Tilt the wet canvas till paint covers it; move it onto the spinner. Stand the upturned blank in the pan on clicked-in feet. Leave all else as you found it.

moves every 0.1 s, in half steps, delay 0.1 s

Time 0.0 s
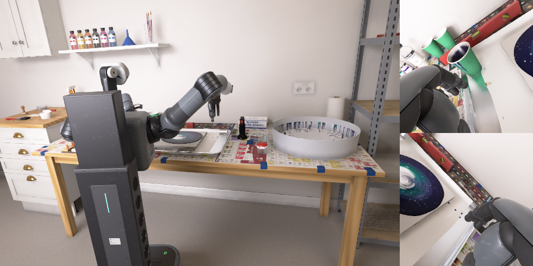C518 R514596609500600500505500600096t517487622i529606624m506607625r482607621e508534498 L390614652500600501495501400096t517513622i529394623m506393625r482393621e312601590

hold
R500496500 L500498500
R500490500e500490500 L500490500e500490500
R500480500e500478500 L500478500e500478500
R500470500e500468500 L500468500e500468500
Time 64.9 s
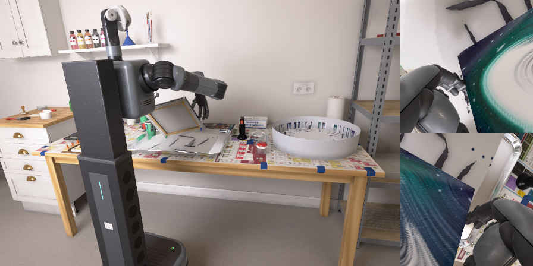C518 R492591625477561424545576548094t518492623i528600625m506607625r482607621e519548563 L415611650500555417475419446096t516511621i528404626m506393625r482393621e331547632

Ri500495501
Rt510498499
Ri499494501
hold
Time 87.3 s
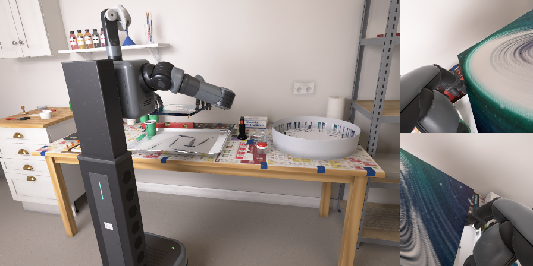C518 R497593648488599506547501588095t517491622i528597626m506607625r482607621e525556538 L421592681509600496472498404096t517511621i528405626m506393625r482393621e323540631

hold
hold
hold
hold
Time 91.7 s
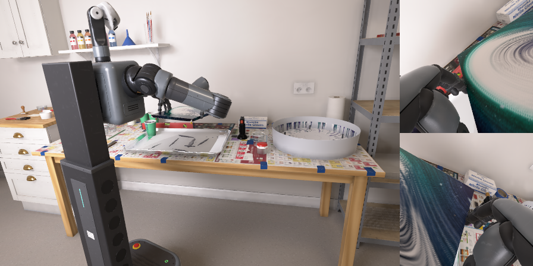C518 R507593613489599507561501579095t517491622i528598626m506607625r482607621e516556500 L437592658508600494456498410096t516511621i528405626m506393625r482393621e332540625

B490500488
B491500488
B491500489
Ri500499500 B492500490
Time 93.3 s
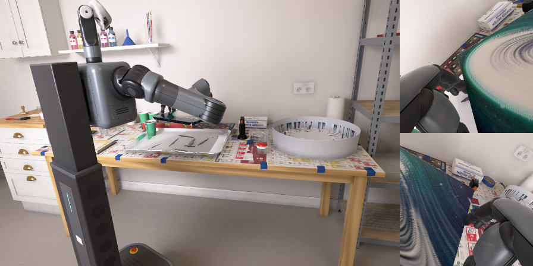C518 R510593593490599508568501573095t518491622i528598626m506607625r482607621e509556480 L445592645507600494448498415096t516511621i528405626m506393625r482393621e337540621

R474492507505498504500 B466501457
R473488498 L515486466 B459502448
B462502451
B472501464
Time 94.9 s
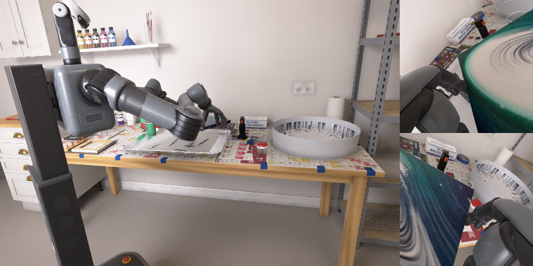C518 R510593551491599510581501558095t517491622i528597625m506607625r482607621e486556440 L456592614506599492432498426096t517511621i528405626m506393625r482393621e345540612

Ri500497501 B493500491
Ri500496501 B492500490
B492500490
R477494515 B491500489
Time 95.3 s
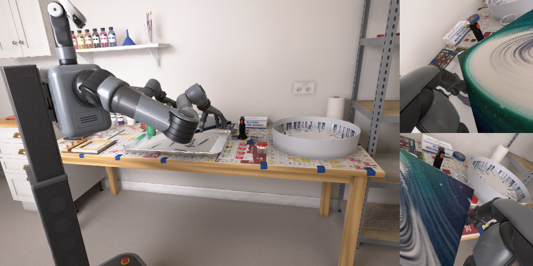C518 R509593545492599511583501556095t518491622i528597625m506607625r482607621e482556435 L457592609506600492430498428096t517511621i528405626m506393625r482393621e347540611

Ri500495501 B491500488
B490501488
B490501488
B490501488
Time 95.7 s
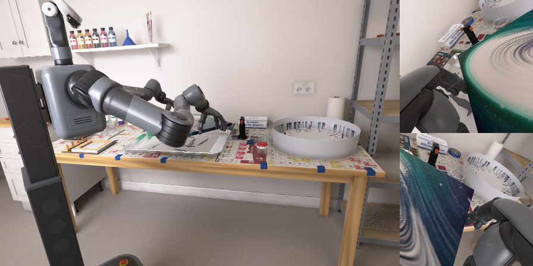C518 R508593537492599511585501553095t518491622i528597626m506607625r482607621e477556428 L458592603505600492428498431096t516511621i528405626m506393625r482393621e348540609

B490501488
B489501487
B489501487
B489501488
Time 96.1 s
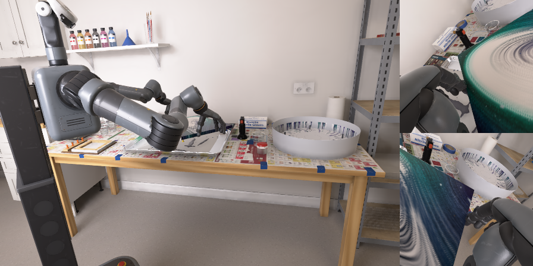C518 R506593529493599511587501549095t518491622i528597626m506607625r482607621e471556421 L459592597505600491425498434096t517511621i528405626m506393625r482393621e349540607

B489500488
B490500488
B490501486
B489501486
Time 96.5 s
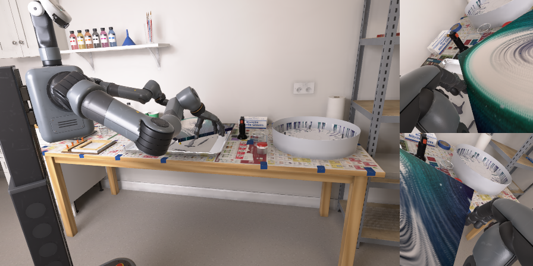C518 R504593520493599512589501546095t518491622i528597626m506607625r482607621e465556414 L460592591505600491422498437096t517511621i528405626m506393625r482393621e350540605

B489501487
B489500488
B490500488
B490500488
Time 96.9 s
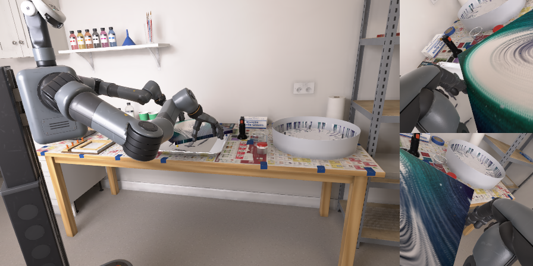C518 R502593511494599512591501542095t518491622i528597626m506607625r482607621e458556407 L461592583504600491420498440096t517511621i528405626m506393625r482393621e352540602

B490501488
B491501488
B492500489
B492500490
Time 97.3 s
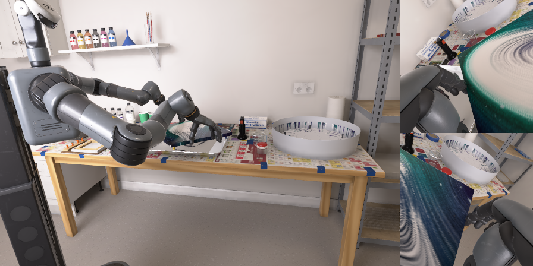C518 R499593504494599512592501539095t518491622i528597626m506607625r482607621e452556401 L461592577504600491418498443096t517511621i528405626m506393625r482393621e353540600

B492500490
B492500490
Ri499495501 B493500491
B493500492
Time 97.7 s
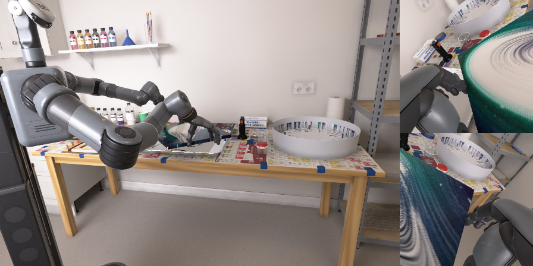C518 R497593498494599512593501536095t518491622i528597626m506607625r482607621e447556397 L461592573504600491416498446096t517511621i528405626m506393625r482393621e354540598

B494500493
B495500493
B496500494
B496500494
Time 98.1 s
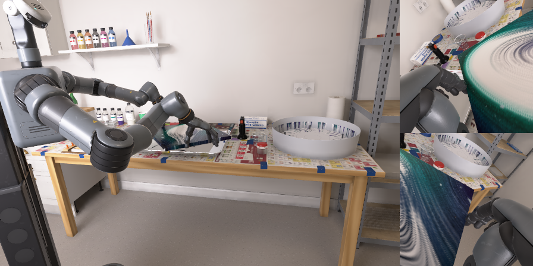C518 R495593494495599512594501534095t518491622i528597626m506607625r482607621e443556393 L461592569504600491415498447096t517511621i528405626m506393625r482393621e354540597

B496500495
B497500496
B498500498
B499500498
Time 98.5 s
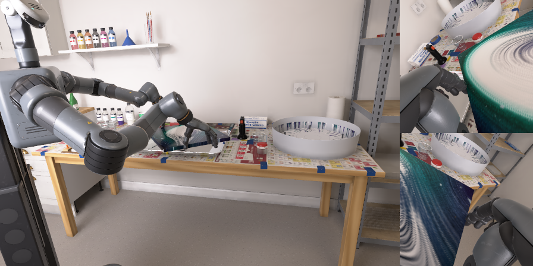C518 R494593490495599512595501533095t518491622i528597626m506607625r482607621e440556391 L461592566503600491414498449096t517511621i528405626m506393625r482393621e354540596

hold
B504500495
B512500487
B521500474
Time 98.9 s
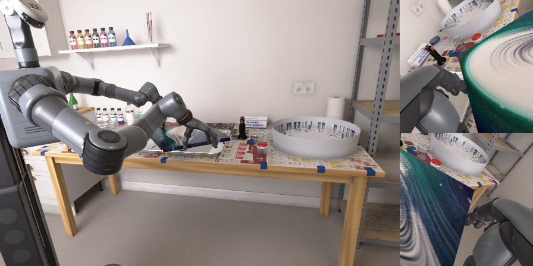C518 R494593490495599513595501532095t518491622i528597626m506607625r482607621e440556391 L461592566503600491414498449096t517511621i528405626m506393625r482393621e355540596

R492500522 L515498476 B531499461
R493500521i500496501 L516498474 B540498450
L513496472 B548498442
R490498518 B554497436
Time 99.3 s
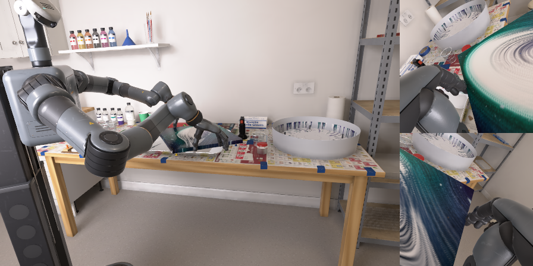C518 R507592480497599513597500523095t518491622i528597626m506607625r482607621e444556386 L482592559503599490409498458095t516511621i528405626m506393625r482393621e380540599

L506494471 B558496430
Rt512500500 B562495425
Ri500497500 B564495424
B565495425
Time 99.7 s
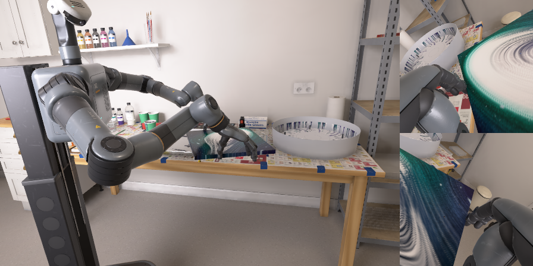C518 R530592454499599513600501502095t518491622i528597626m506607625r482607621e449555375 L521592536501599490403498477095t516511621i528405626m506393625r482393621e430540597

Ri500498500 B565495426
L497494472 B561495430
Ri500497501 B557495435
Ri500496501 B553496441
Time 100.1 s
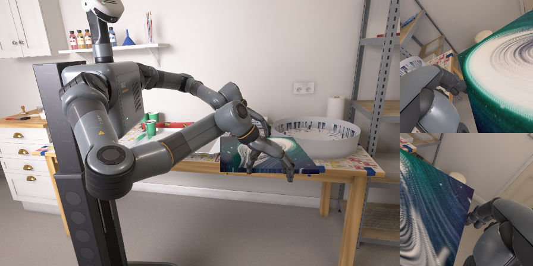C518 R549593420502599513598501480095t518491622i528598625m506607625r482607621e452555362 L560592502498599490400498500095t516511621i528405626m506393625r482393621e483540582

L486490476 B547497450
B539497458
R499494530 B531498467
R499492530 L484490482 B522498478
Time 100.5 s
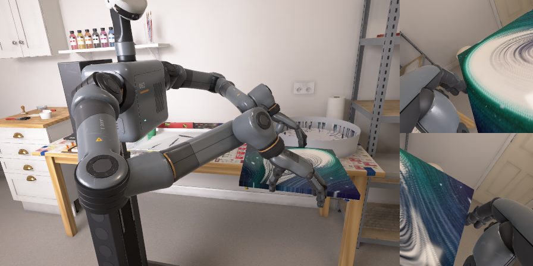C518 R558593393504599513593501464095t517491622i528598626m506607625r482607621e452555352 L582592472496600491401498517095t517511621i528405626m506393625r482393621e520540564

R500492531 B512499490
L484490484 B505499499
B508499509
Ri500496501 B517499520
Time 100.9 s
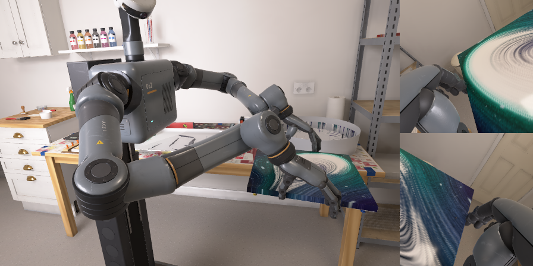C518 R561593386504599513592501460095t517491622i528597626m506607625r482607621e454556350 L588592464496600491402498521095t517511621i528405626m506393625r482393621e530540558

R510498526 L493498476 B528500534
B538501550
R513502529 L499502479 B546502562
B552503569
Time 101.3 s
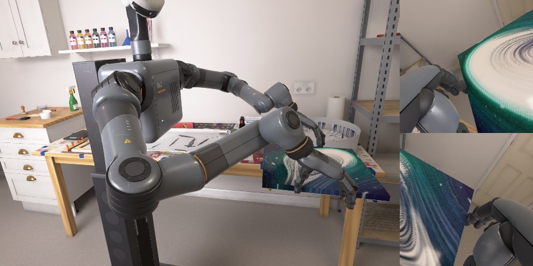C518 R577593393504599513594501467095t517491622i528597626m506607625r482607621e474556349 L598592473497600491401498513095t517511621i528405626m506393625r482393621e533540563

R500492534 L490494484 B558504576
B562505581
Ri500497500 B564506582
B564506580
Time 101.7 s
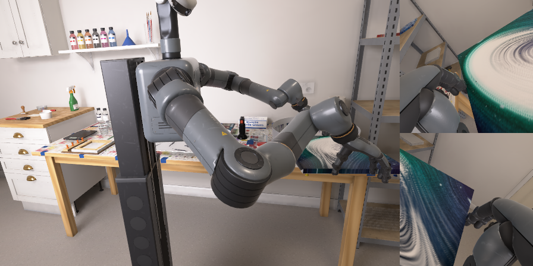C518 R615592419501599514599501488095t517491622i528597626m506607625r482607621e523556354 L618592502499600490400498492095t517511621i528405626m506393625r482393621e536540576

R494496529i500498500 L497494479496498499500 B563506577
L495492478 B560505572
Ri500497501 B556505566
Ri500496501 B551504559
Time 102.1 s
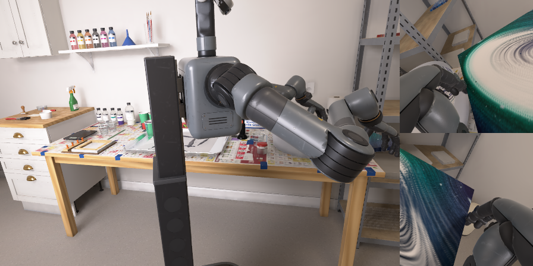C518 R650593457497599513599501511095t517491622i528598625m506607625r482607621e575556372 L634592538501600490405498468095t516511621i528405626m506393625r482393621e536540590

B543504549
R485494521 L502492473 B535503538
L500490472497500497500 B526502526
Ri500496501 L501490470 B515502514
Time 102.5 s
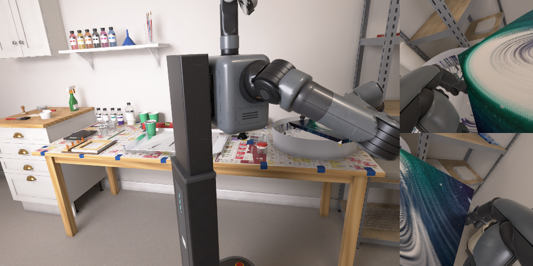C518 R668593488495599512596501527095t517491622i528598625m506607625r482607621e609556392 L639593565503599490412498453095t516511621i528405626m506393625r482393621e534540601

R481492513i500495501 L504490467 B506502504
hold
B500502502
B501502505
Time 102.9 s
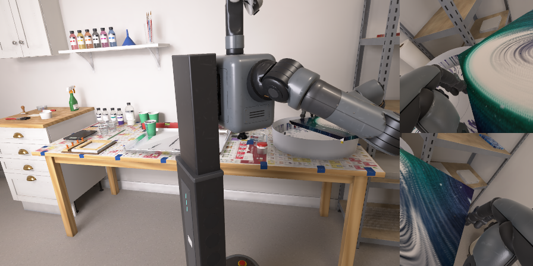C518 R671593492495599512596501529095t517491622i528597626m506607625r482607621e614556395 L641592569503599490412498452095t516511621i528405626m506393625r482393621e536540602

B502502506
B503502506
Ri500496501 B504502505
B504502504
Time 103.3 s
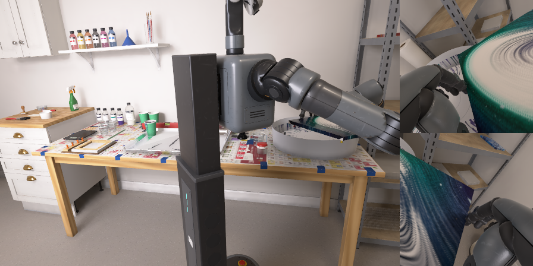C518 R672593494495599512595501530095t517491622i528597626m506607625r482607621e616556396 L640592571503599491413498451095t516511621i528405626m506393625r482393621e535540603

B504502504
B505502505
Ri500497500 B506502506
B507502506
